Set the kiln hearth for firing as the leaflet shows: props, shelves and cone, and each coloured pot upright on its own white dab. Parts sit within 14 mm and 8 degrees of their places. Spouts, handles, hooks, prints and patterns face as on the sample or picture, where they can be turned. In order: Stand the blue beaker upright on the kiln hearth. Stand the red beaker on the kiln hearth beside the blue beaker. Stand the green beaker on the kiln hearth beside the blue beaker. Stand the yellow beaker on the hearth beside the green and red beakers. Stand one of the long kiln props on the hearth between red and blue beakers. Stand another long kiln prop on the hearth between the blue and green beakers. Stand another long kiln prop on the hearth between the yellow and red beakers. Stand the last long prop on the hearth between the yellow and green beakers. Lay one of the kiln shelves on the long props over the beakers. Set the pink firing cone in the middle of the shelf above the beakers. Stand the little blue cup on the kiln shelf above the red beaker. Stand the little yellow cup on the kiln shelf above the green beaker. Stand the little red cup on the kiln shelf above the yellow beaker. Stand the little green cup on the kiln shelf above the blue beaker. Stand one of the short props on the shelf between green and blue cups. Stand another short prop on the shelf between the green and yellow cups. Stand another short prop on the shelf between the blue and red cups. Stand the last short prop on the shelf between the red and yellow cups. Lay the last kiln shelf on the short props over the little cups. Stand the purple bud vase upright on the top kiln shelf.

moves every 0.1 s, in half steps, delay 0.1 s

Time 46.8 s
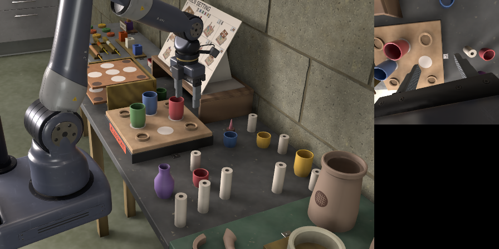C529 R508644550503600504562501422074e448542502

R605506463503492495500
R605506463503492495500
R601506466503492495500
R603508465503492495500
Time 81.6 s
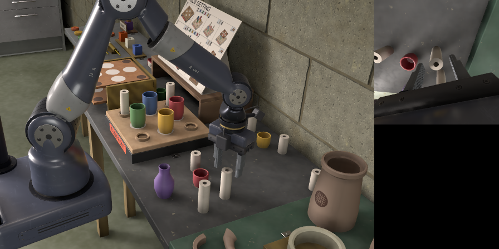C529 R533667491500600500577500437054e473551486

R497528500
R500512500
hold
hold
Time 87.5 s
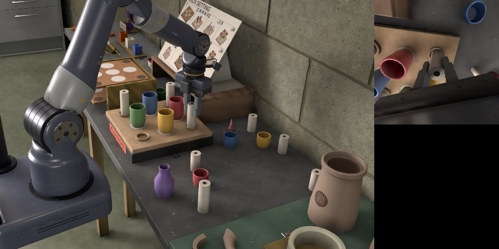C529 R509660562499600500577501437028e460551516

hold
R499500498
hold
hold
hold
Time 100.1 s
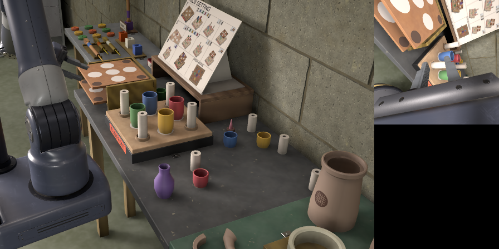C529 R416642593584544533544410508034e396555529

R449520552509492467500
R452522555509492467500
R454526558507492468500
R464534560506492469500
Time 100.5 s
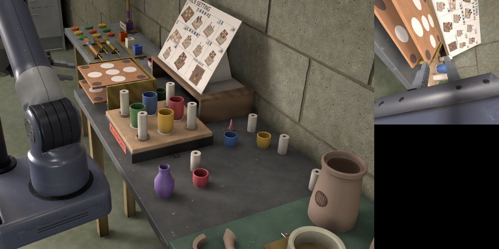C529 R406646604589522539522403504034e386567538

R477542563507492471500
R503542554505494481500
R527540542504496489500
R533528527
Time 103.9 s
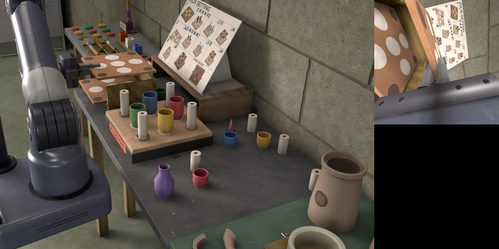C529 R430644614589502546502400501008e396571548

R562474415
R561478414505502493500
R561482414
R561484414
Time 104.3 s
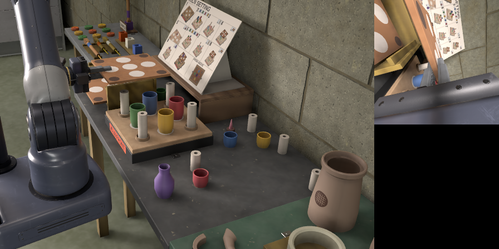C529 R442641597589501545501400501008e401563542

R561488414
R561492414
R561494414
R561498414
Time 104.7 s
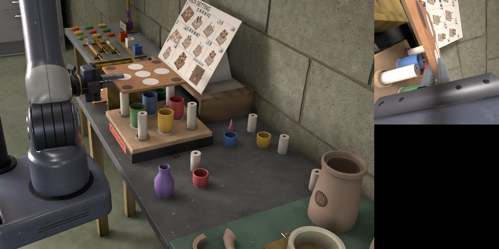C529 R455640579589501545501400501008e407557537

R553506426
R543514442
R525520464
R510518484
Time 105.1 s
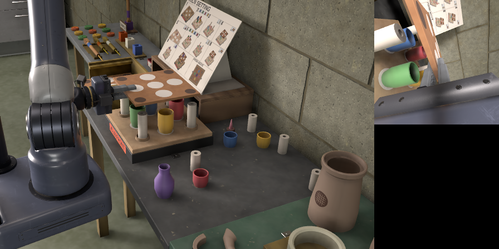C529 R466644564589501545501400501008e413559541

R502510496
hold
hold
R500492497504500492500
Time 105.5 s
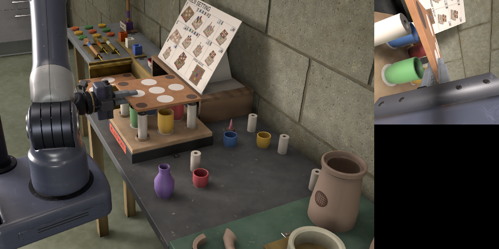C529 R466646563589502545501400501008e412561544

hold
R502494499504500492500
hold
R500494497505500493500
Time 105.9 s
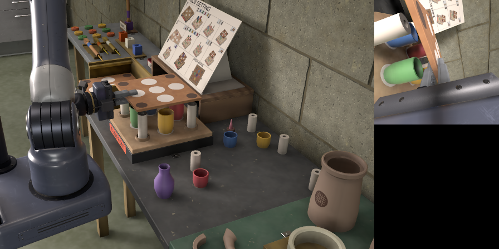C529 R466646563589500545500400500008e412562545

hold
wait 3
R502492499
R500490500
hold
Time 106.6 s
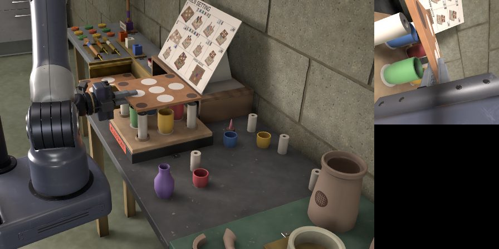C529 R466646563589500545500400500008e412562545

R500492497504500492500
hold
R502494499
R502498499
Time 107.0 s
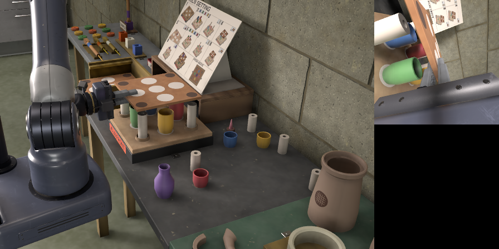C529 R466645563589499545499400500008e412562545

R500504497503500497500
R500510497
R500514497502500496500
R502512499
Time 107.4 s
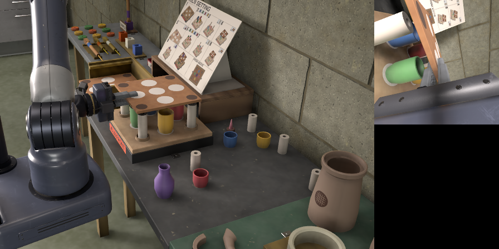C529 R466647563589500545500400500008e412564546

R502506499
R500504497500500500510
hold
hold
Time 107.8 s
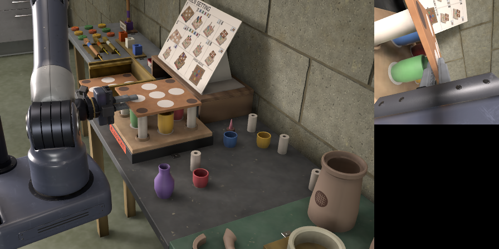C529 R466650563589501545501400501014e411566549

hold
hold
hold
hold
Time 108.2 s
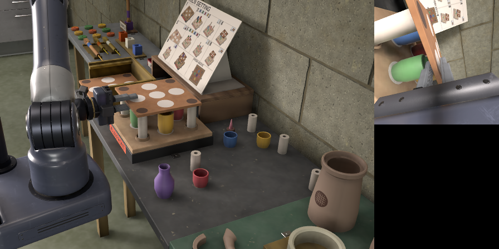C529 R466650563589501545500400501018e411567549

hold
R502500499
R502502499
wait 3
R484498490
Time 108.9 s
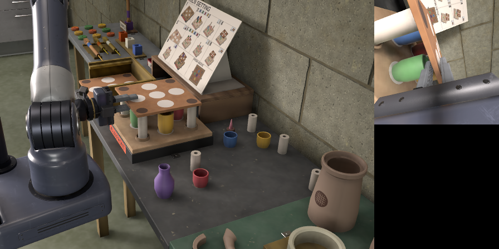C529 R466651563589501545500400501018e411567550

R462498479
R446496472
R443488469501500502535
R463462476499502506500
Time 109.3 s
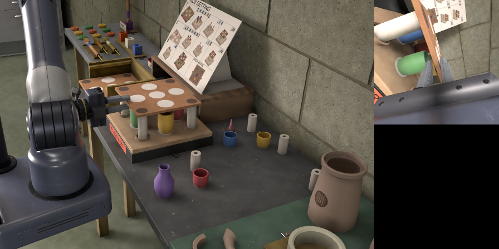C529 R459650560589501545500400501018e402567547

R489434486498506510500
R516422497500508518500
R535426505499510524500
R550436508498512530500
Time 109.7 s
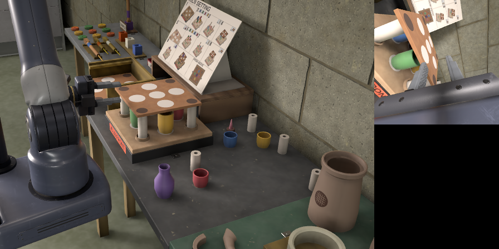C529 R455639557590508542509400501045e406550525

R559448511498514533500
R565462514498512533500
R572472516498512533500
R575482516498512533500
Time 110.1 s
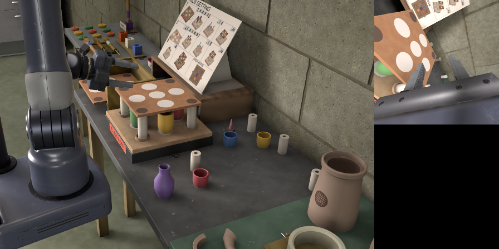C529 R467628559589531533532405501053e423538496

R578490516497514534500
R578500516497514534500
R578506516499514534500
R576512518499514534500
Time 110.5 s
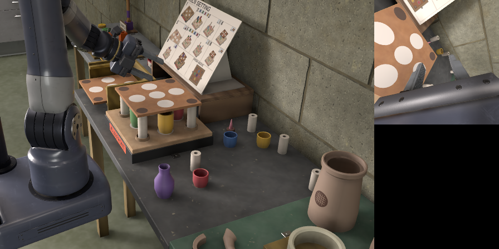C529 R484625563582553523555416498053e426537488

R576518518498512533500
R576522518498512533500
R574524514497512534500
R572528516497512534500
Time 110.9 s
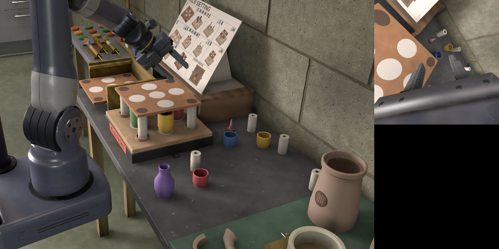C529 R503629568565574515576435491053e434539499

R570532515498514533500
R568536517499514534500
R567538515498512535500
R564540515497512534500
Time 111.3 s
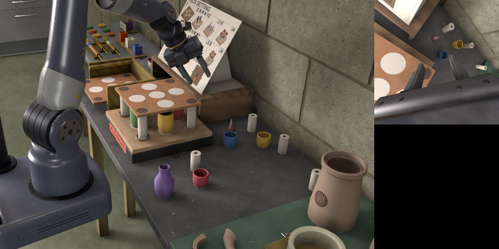C529 R516635571548587508587454484053e444543508

R564542515498514533500
R561546515498514533500
R558548514498512533500
R555558514498512533500
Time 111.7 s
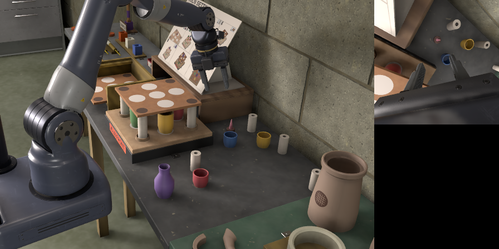C529 R532646575521598502595480475053e466557522

R554568512498512530500
R540574508499510521500
R525572505500506513500
R511554504499502506500
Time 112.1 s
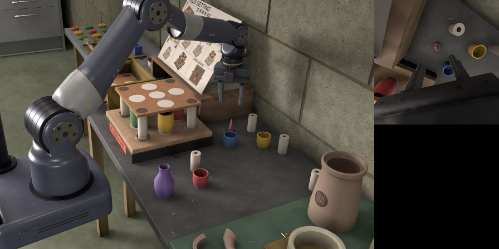C529 R542659578503600500595497468053e479570528

R503536500
R499518498
hold
R499498498
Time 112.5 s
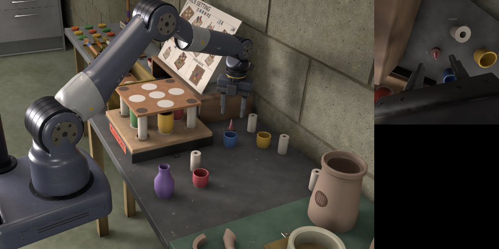C529 R543669578500600500594500467053e483576530

hold
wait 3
R499496498
hold
hold
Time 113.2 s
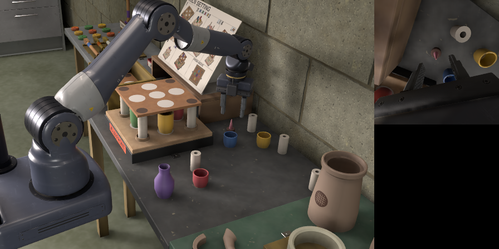C529 R543668578500600500594500467053e483576530

hold
R499518498
R499540498
R499558498
R499564498501500502469
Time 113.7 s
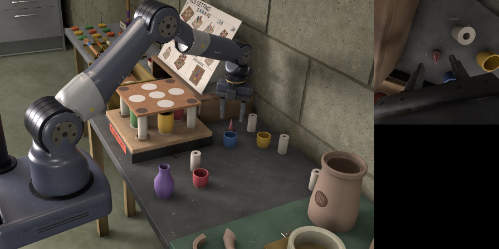C529 R543674579500600500594500467053e484577531

R499550498
R500532497
R499514498
hold
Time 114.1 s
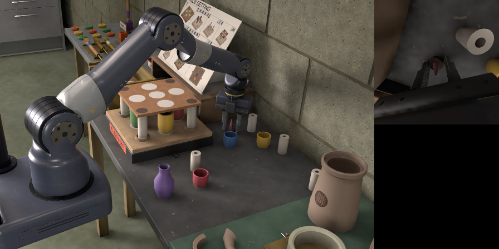C529 R543684578499600500594501467027e487583533

hold
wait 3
R499480498
R497458497
R493430498502502499500
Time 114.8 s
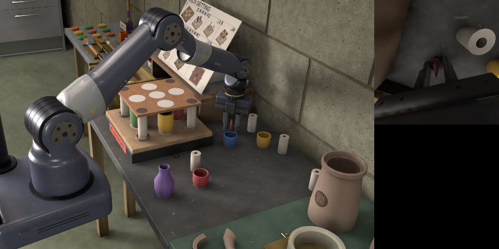C529 R543681579500600500594500467027e486580532

R486412496500504500500
R473404496500506500500
R462406495500508500500
R447412492500508500500
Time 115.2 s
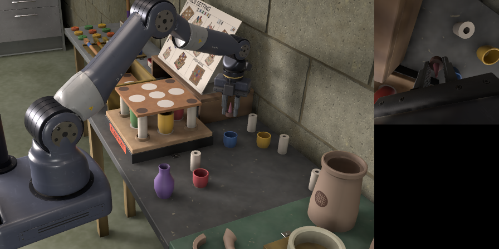C529 R540666578500600500593500464027e481572529

R437420490498508501500
R426428491498508501500
R419440489500508500500
R410450488500506500500
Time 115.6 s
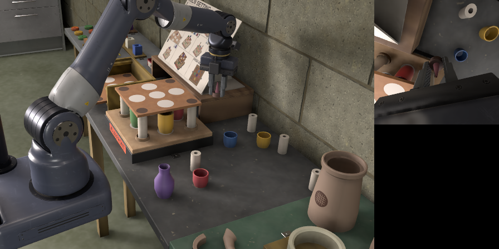C529 R524647576500600500591500458027e465556521

R408458485500506500500
R403466486500508503500
R402474487500508503500
R402486487500508500500
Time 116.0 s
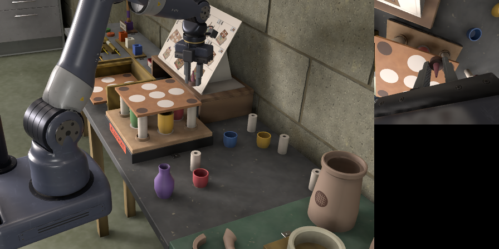C529 R506639574500600500589500454027e454548516

R402494487500508500500
R415508487
R433520490
R462526495
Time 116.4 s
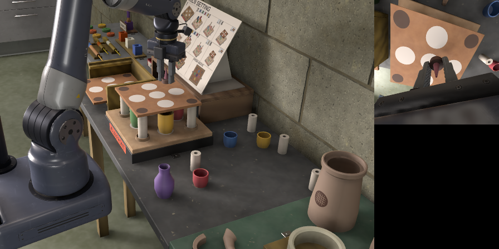C529 R486638572501600500586499449027e443543509

R487524497
R499514498501502502500
hold
R500498497
